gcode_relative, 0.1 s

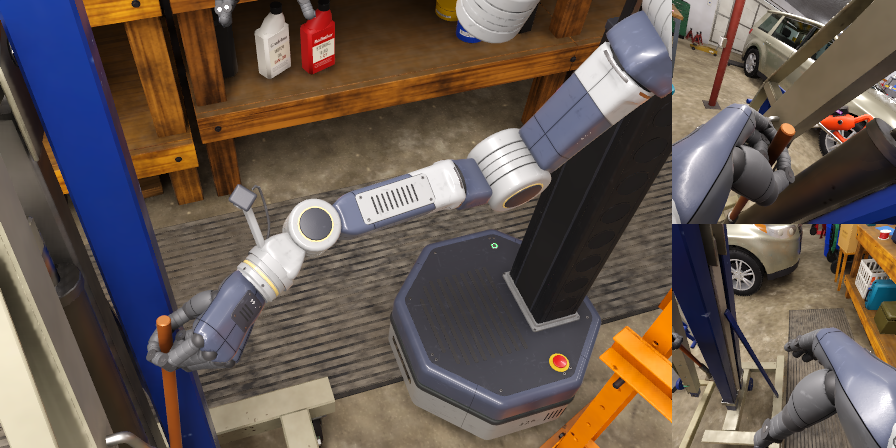R 511 -78 1152, 12 63 -76, 97 -25 -5, 96, tips 15 -12 123, 21 106 124, 4 106 125, -13 107 122, -28 104 102. L 748 301 992, 91 -12 -39, -21 -96 -20, 0, tips 18 -44 107, 19 -53 109, 6 -45 61, -10 -43 56, -22 -42 51. Camera 639 697 1658, -18 -60 -78, -96 28 0

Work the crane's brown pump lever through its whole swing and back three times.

T1 G91 G1 X0.1 Y0.3 Z-0.1
T2 G91 G1 X13.5 Y0.1 Z0.1 A0.0 B2.7 C-0.1 S0.0
